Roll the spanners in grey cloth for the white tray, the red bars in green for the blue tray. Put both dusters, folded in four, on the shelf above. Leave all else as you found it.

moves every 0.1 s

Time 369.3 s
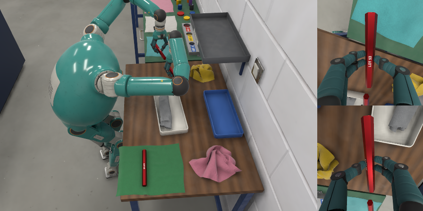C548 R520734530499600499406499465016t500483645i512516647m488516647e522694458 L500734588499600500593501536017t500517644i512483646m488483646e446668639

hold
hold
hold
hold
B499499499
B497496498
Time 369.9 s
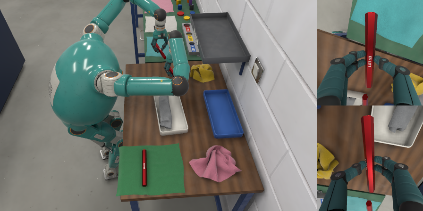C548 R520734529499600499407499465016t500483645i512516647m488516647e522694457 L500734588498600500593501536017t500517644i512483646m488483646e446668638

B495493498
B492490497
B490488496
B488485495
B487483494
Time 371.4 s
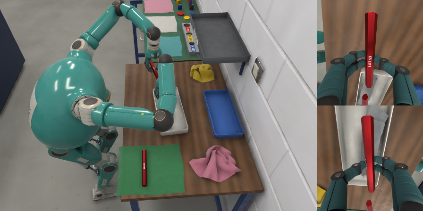C548 R507734479499600499404499472016t500483645i512516647m488516647e501694404 L492734539498600500596502528017t500517644i512483646m488483646e441668591

B471463487
B470462487
B470462487
B469461487
B469460486
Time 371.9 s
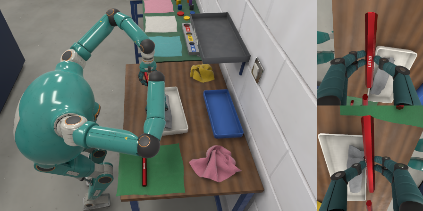C548 R496734446499600500403499477016t500483645i512516647m488516647e488694374 L484734507498600500597501523017t500517644i512483646m488483646e437668564

B468460486
B469461486
B469461487
Li500509497 B469461487
B470462487
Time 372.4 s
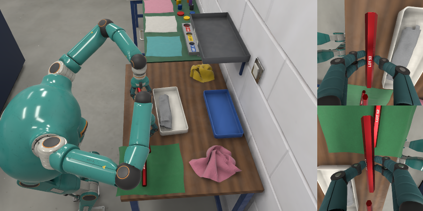C548 R483734415499600500402499482016t500483645i512516647m488516647e472694344 L475734477498600500598501518017t500517644i512483646m488483646e431668536

B471463487
B471464488
B472465488
B474467489
B475468489
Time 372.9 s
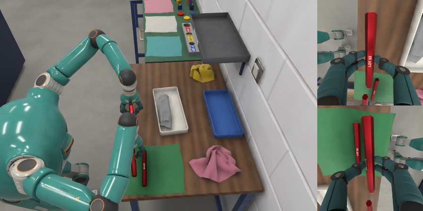C548 R471734388499600500401499487016t500483645i512516647m488516647e456694317 L465734450499600500599501513017t500517644i512482646m488483646e424668511

R501500501 B476470490
B478472490
B480474491
B481476492
B483478493
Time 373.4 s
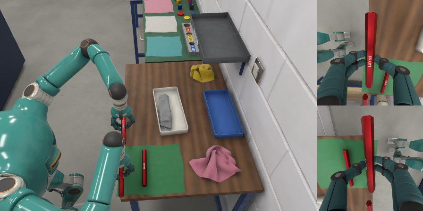C548 R461734367499600500400499490016t500483645i512516647m488516647e443694297 L457734429499600500600501510017t500517644i512482646m488483646e418668492

B485481493
B487483494
B489486495
B491488496
B493491497
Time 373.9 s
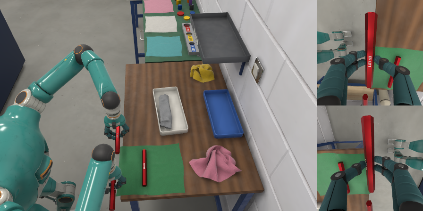C548 R454734355499600500400499493016t500483645i512516647m488516647e435694286 L452734417499600500600501508017t500517644i512482646m488483646e414668481

B495494498
B497497499
hold
hold
R504501506500500499500 L502499503
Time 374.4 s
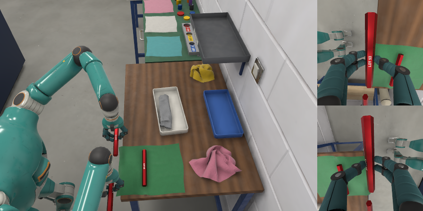C548 R453734353499600500400499493016t500483645i512516647m488516647e434694284 L451734415499600500600501507017t500517644i512482646m488483646e413668479

R508502513500500498500 L505498507
R511503520500500497500 L507497511
R514504523500500496500 L508497513500501500500
R516504525501500496500 L509497514
R516504526501500496500 L510497514500501499500
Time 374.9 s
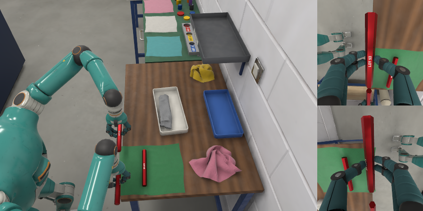C548 R459736362503600500400503493016t500483645i512516646m488516647e438695293 L454733420499600500600501506017t500517644i512482646m488483646e412669482

R516504527500500496500 L510496513
R517504527500500496500 L510496514
R517504526501500496500 L510496514500501500500
R516505526501500495500 L510497514
R516505526501500495500 L510497514500501499500
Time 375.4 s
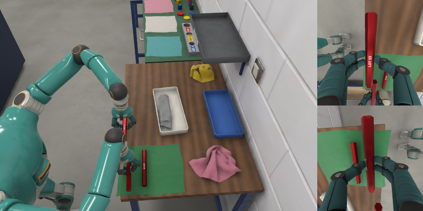C548 R469739378511599501401511493016t500483645i512516647m488516647e442696307 L460731428499600500600501505017t500517644i512482646m488483646e411670484

R515506526500500496500e503498524 L510497514
R512512524500500497500 L509497510
R508517519 L507498506
R505518513 L505499503
R503516509 L504499501
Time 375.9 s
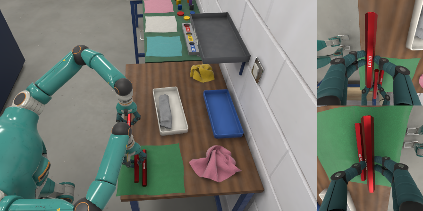C548 R475746389515599500401515493016t500483645i512516647m488516647e444699318 L464730433500600500600500504017t500517644i512482646m488483646e410671485

R500514505
R499512501 L501500500
R500506500
hold
L500499500
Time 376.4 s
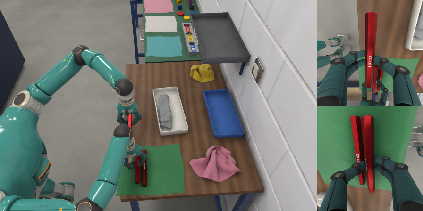C548 R475751390515599501401515493016t500483645i512516647m488516647e444701319 L465730434500600500600500504017t500517644i512482646m488483646e411671485

hold
R500500499
R500503499
R499505498501501500500
R499506498500502500500
R499506498500502500500
